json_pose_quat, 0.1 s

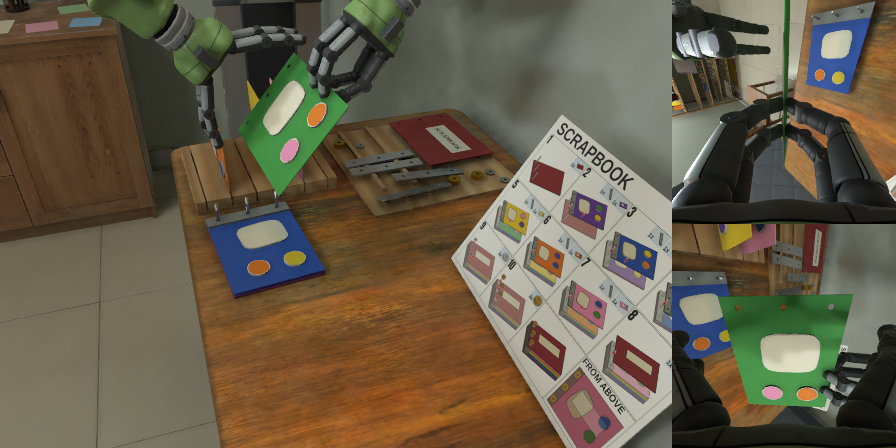R 607 -33 287, -18 68 -71, -18 68 71, 126, tips 18 -101 127, 18 101 129, -18 103 128, -18 -101 129. L 677 60 321, 18 -68 -71, -18 69 -70, 0, tips 18 6 145, 18 -5 146, -18 -5 146, -18 6 146. Base. Camera 1463 -29 654, -80 11 -59, 13 99 0
{"right": {"position": [0.607, -0.033, 0.287], "rotation": [0.051, 0.120, -0.916, -0.378], "gripper": 0.126, "thumb": [0.018, -0.101, 0.127], "index": [0.018, 0.101, 0.129], "middle": [-0.018, 0.103, 0.128], "ring": [-0.018, -0.101, 0.129]}, "left": {"position": [0.677, 0.060, 0.321], "rotation": [0.050, -0.119, 0.917, -0.378], "gripper": 0.000, "thumb": [0.018, 0.006, 0.145], "index": [0.018, -0.005, 0.146], "middle": [-0.018, -0.005, 0.146], "ring": [-0.018, 0.006, 0.146]}, "base": [0.000, 0.000, 0.000]}

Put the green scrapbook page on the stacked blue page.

{"right": {"position": [0.608, -0.033, 0.286], "rotation": [0.050, 0.120, -0.916, -0.379], "index": [0.018, 0.103, 0.128], "ring": [-0.018, -0.102, 0.128]}, "left": {"rotation": [0.049, -0.119, 0.917, -0.377], "thumb": [0.018, -0.019, 0.130], "index": [0.018, 0.031, 0.118], "middle": [-0.018, 0.034, 0.117], "ring": [-0.018, -0.032, 0.118]}}
